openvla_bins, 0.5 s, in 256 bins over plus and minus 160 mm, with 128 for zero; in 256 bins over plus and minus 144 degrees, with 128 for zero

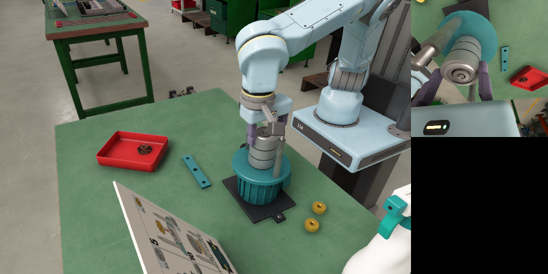R 105 4 604, 3 81 58, -90 28 -34, 67. Camera 1364, -2 -81 -58

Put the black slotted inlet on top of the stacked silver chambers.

122 104 119 128 129 129 236
